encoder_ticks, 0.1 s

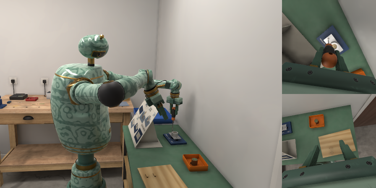R joints 110 57 -93 129 108 -93 -93, 438 -201 354, 46 12 -88, 25 -97 0, 59. L joints 79 43 -73 66 112 -111 110, 567 361 198, 2 2 -100, 80 -61 0, 32. Torso joints 428. Base. Camera 343 -1260 686, -2 98 -21, 100 2 4
3302,2702,994,3519,3275,984,994,59,2942,2535,1219,2796,3318,785,3298,32,428,0,0,2048

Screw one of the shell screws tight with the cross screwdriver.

3302,2701,994,3518,3276,984,994,59,2937,2538,1217,2808,3324,786,3304,0,428,0,0,2048
